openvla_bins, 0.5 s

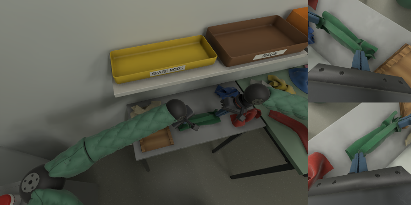R 339 61 759, -38 46 81, -92 -28 -27, 2. L 159 96 745, 37 32 87, -78 62 10, 2. Base. Camera 748, -3 -52 -85

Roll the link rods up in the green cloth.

129 135 128 141 113 96 0 129 135 127 139 139 163 0 128 128 128
